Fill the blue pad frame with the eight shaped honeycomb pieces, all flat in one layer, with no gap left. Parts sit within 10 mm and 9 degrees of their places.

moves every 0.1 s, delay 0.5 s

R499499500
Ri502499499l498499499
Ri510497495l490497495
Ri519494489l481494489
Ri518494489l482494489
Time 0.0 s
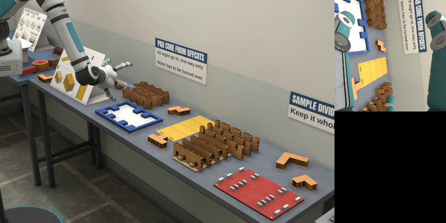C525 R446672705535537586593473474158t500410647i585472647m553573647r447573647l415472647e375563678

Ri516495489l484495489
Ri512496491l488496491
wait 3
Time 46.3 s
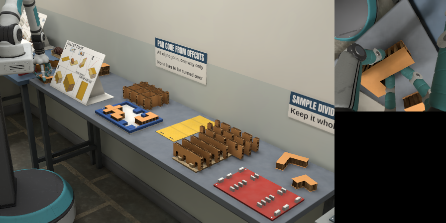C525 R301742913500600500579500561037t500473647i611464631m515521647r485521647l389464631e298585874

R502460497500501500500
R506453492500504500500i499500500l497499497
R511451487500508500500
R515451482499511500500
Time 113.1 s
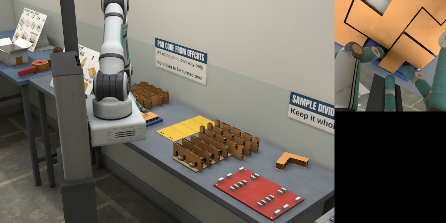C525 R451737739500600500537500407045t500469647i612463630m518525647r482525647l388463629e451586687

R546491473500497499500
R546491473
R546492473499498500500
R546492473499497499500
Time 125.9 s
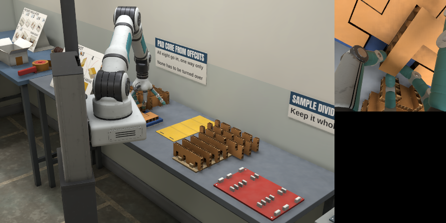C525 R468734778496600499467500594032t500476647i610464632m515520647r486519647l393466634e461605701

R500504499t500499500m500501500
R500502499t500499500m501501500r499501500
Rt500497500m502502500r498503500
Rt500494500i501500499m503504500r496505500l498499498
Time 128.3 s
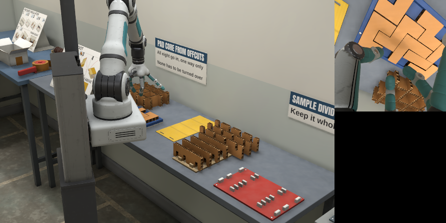C525 R466708760500600500467500594046t500469647i613463629m518525646r482525647l387464629e458581681

hold
hold
hold
hold
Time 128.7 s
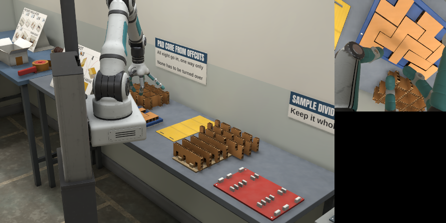C525 R466707760500600500467500594046t500469647i613463629m518525646r482525647l387464629e457581680

hold
hold
hold
hold
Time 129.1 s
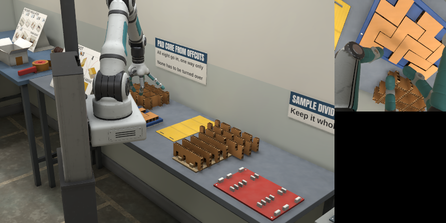C525 R466707760500600500467500594046t500469647i613463629m518525646r482525647l387464629e457581680

done
